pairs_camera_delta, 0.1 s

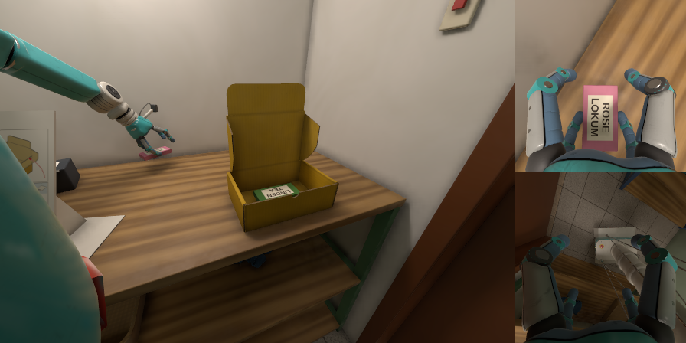R 314 200 -37, -3 94 35, -100 -2 -3, 109, tips 0 -61 123, 61 0 123, 0 62 123, -62 0 123. L -376 -103 670, 36 54 76, 92 -36 -18, 83, tips 0 52 123, 51 0 123, 0 -45 123, -45 0 123. Base. Head 43 27. Camera 1156, 0 -89 -46

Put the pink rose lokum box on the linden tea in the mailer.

R: position x=+0 y=+0 z=+0 index index_x=+0 index_y=+0 index_z=+0 middle middle_x=+0 middle_y=+0 middle_z=+0 ring ring_x=+0 ring_y=+0 ring_z=+0 | L: position x=+2 y=-1 z=-2 rotation rx=+0.0 ry=+0.4 rz=+1.4 grip=-15 thumb thumb_x=+0 thumb_y=+0 thumb_z=+0 index index_x=+0 index_y=+0 index_z=+0 middle middle_x=+0 middle_y=+8 middle_z=+0 ring ring_x=+9 ring_y=+0 ring_z=-1 | base forward=+0 left=+0 turn_left=+0.0 | head pan=-0.1 tilt=+0.0
